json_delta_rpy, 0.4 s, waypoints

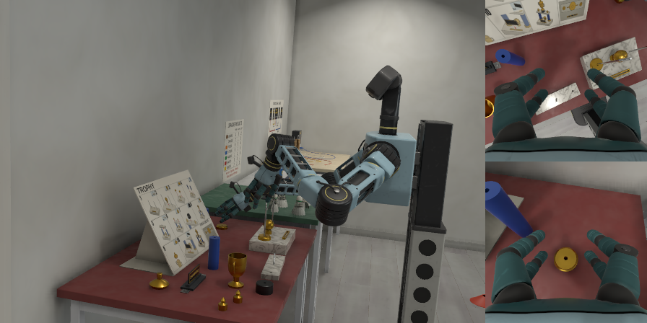R 690 -138 60, 76 17 -62, 22 -98 0, 59, tips 19 -38 131, 19 38 131, -19 38 131, -19 -39 131. L 463 211 222, 34 -25 -91, -35 -93 13, 60, tips 19 38 131, 19 -38 131, -19 -38 131, -19 39 131. Base. Camera 120 1843 587, 24 -96 -14, -97 -25 6

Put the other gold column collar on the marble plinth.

{"right": {"position": {"x": -0.6, "y": 0.0, "z": -35.0}, "rotation": {"roll": -0.1, "pitch": 0.0, "yaw": 0.0}, "thumb": {"thumb_x": 0.1, "thumb_y": -0.5, "thumb_z": -0.3}, "index": {"index_x": 0.0, "index_y": 1.0, "index_z": -0.3}, "middle": {"middle_x": 0.0, "middle_y": -0.3, "middle_z": 0.0}, "ring": {"ring_x": 0.0, "ring_y": -0.1, "ring_z": 0.1}}, "left": {"position": {"x": 0.0, "y": -0.1, "z": 0.0}, "thumb": {"thumb_x": 0.0, "thumb_y": 0.2, "thumb_z": 0.0}, "index": {"index_x": 0.0, "index_y": -0.3, "index_z": 0.0}, "middle": {"middle_x": 0.0, "middle_y": -0.3, "middle_z": 0.0}, "ring": {"ring_x": 0.0, "ring_y": -0.3, "ring_z": 0.0}}, "base": {"forward": 0.1, "left": 0.1, "turn_left": 0.0}}
